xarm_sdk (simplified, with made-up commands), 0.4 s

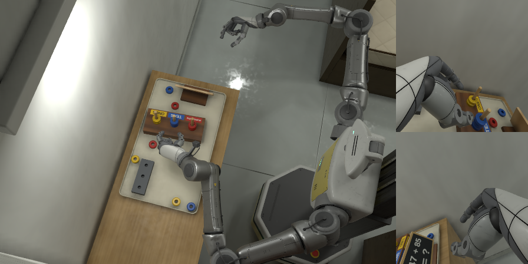R 664 -424 990, 35 74 -58, 90 -43 0, 27, tips 14 21 134, 16 81 136, 7 47 80, -11 44 71. L 747 68 979, 22 -78 -58, -96 -27 0, 32, tips 13 -18 134, 16 -84 135, 7 -47 80, -11 -43 71. Camera 484 616 2517, 10 -36 -93, -95 -32 2
right.set_servo_cartesian([663.8, -424.4, 990.4, -179.7, -54.7, 64.6])
right.set_gripper_position(222)
right.move_thumb(13.7, 20.5, 133.9)
right.move_index(16.5, 80.7, 135.5)
right.move_middle(6.6, 46.9, 80.2)
right.move_ring(-10.7, 43.5, 71.0)
left.set_servo_cartesian([747.5, 67.5, 979.0, -179.9, -54.6, -74.3])
left.set_gripper_position(259)
left.move_thumb(13.1, -17.6, 134.3)
left.move_index(16.4, -84.0, 135.3)
left.move_middle(7.1, -46.8, 79.9)
left.move_ring(-10.6, -43.4, 71.1)

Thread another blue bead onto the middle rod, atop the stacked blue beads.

finish()
